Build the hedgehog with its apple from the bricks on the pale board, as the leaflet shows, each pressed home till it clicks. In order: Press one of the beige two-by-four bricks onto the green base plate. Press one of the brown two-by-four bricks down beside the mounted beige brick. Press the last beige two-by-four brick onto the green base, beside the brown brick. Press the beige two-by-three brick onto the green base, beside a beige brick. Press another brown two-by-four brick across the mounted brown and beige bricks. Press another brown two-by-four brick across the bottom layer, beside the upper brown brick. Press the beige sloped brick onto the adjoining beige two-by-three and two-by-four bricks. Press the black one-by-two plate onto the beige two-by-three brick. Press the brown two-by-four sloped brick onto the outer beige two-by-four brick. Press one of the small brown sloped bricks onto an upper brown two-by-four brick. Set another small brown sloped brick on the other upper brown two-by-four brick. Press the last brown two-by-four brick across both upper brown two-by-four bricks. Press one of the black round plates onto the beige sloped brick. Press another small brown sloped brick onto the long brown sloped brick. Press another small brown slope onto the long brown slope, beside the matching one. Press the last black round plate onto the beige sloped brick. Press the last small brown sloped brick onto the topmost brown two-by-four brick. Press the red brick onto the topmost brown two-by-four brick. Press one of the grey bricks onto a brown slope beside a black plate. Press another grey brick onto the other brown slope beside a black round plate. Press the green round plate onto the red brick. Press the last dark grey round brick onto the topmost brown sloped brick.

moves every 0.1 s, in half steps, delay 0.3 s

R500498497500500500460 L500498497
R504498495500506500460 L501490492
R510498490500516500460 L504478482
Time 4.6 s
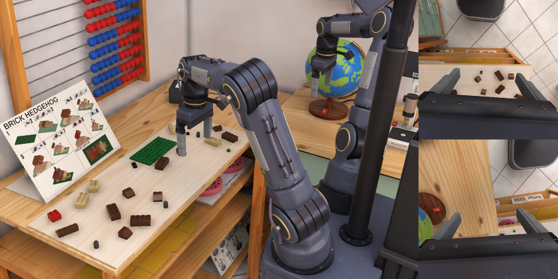C530 R602682654500600500443500418110e627600584 L492679549500600500443500418110e521601479

R522500482500534500460 L510474463
R536502474500554500460 L516480444
R544514468500568500470 L520490424
R546536465500574500500 L522496410
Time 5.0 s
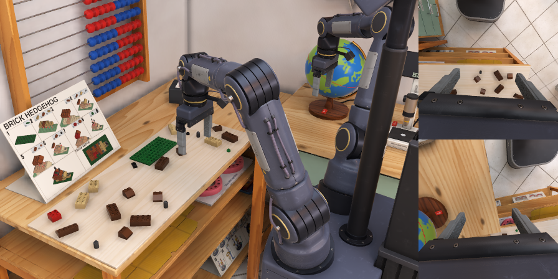C530 R603682653500600500436500423084e627600583 L492676546500600500443500418110e522601477

R539558469502566499500 L524498404
R531572478502550499500 L525498401
R518566487500528500500 L526498403
R508548494500512500500 L526500400
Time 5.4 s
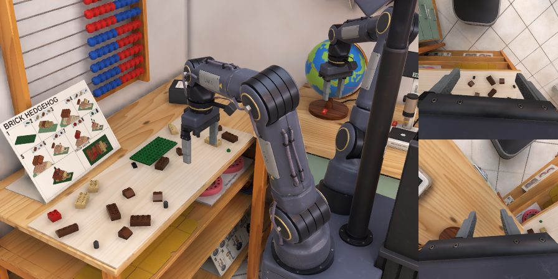C530 R612688647500600500407500464047e629599577 L496674530500600500443500418110e530599463

R502524496 L525500401
L525500401
L522498410
L521498423
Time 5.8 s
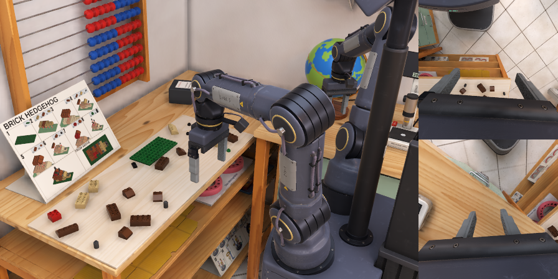C530 R615700645500600500402500482047e628599580 L502674508500600500443500418110e542601446

L515500442
L509500461
L503498480
L501500492
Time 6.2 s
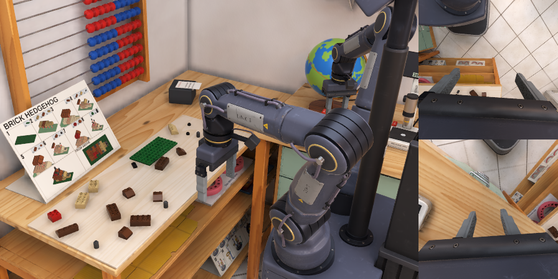C530 R615701644500600500402500482047e628599580 L507674490500600500443500418110e556606432

L500500497
hold
hold
hold
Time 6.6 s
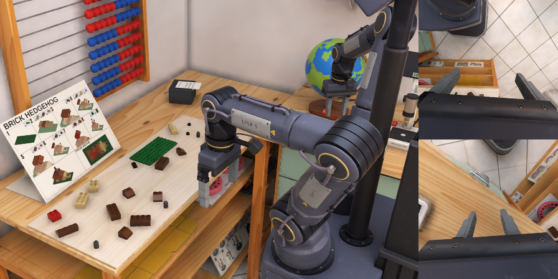C530 R615701644500600500402500482047e628599580 L507674486500600500443500418110e560608430

B500500501
B502499506
B504498516
B506496527
B509494537
B512493546
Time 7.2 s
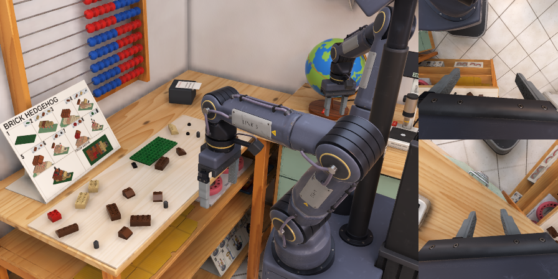C530 R613700645500600500402500480047e627599581 L507674486500600500445500417110e561608430

B514492556
B516491563
B518490569
B519490573
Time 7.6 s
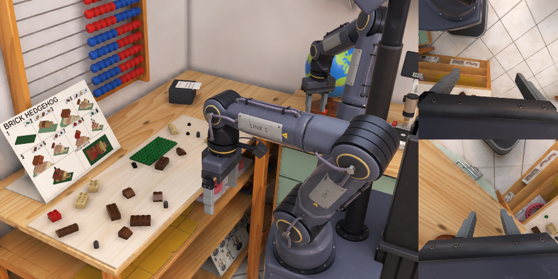C530 R595701651500600500405500469047e618599588 L509674480500600500455500411110e567608430

B519490577
B520490579
B520489578
B520489579
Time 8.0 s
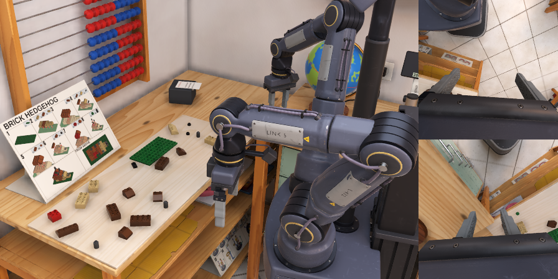C530 R560701655500600500414500449047e597599598 L512674470500600500475500403110e580608434

B519490575
B518490571
B517490566
B515492559
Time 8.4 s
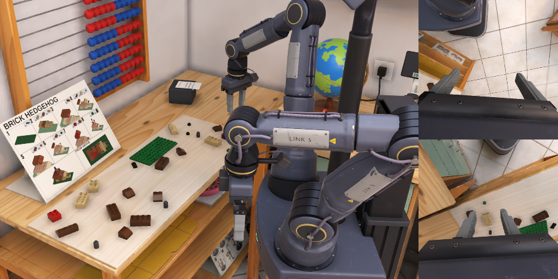C530 R521701651500600500428500430047e571599604 L519674460500600500498500400110e593608441

B513493551
B510494540
B508495532
B505497521
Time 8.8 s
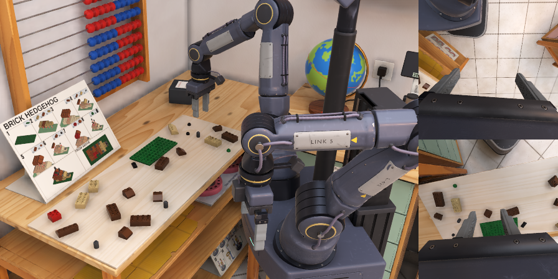C530 R491701641500600500443500418047e548599605 L525674453500600500518500402110e602608449

B502499510
hold
hold
hold
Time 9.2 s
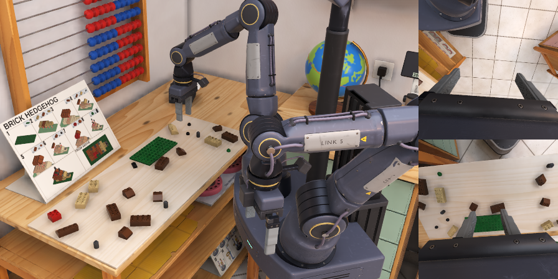C530 R479701635500600500450500413047e536599603 L529674451500600500526500403110e606608454

hold
E496500
E479500
E450500
E416500
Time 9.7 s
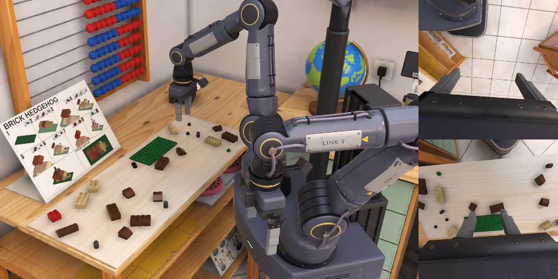C530 R479701635500600500450500413047e536599603 L529674450500600500526500403110e607608454

E386501
E368501
E363501
E372501
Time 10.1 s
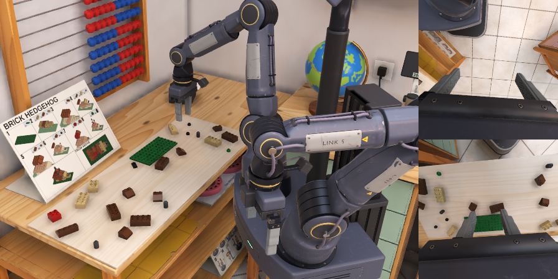C530 R479701635500600500450500413047e536599603 L529674450500600500526500403110e607608454

E394500
E428500
hold
hold
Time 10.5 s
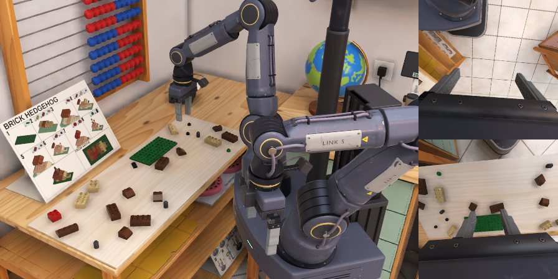C530 R479701635500600500450500413047e536599603 L529674450500600500526500403110e607608454

hold
hold
hold
hold
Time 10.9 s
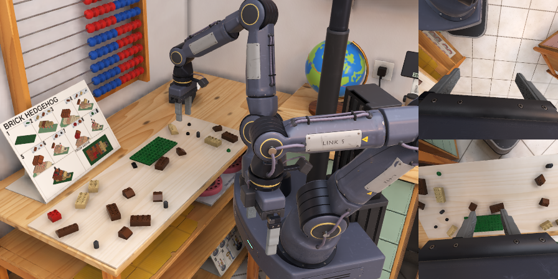C530 R479701635500600500450500413047e536599603 L529674450500600500526500403110e607608454

hold
R507498507500508500532
R512498519500520500500
R523500536500538500500
R533502552500556500500
R541514566500572500500
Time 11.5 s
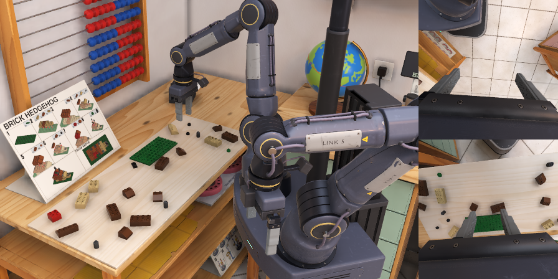C530 R480700636500600500446500416047e536599603 L529674450500600500526500403110e607608454

R548530576500584500500
R549552578500586500500
R552570581500588500500
R550580582501586501500
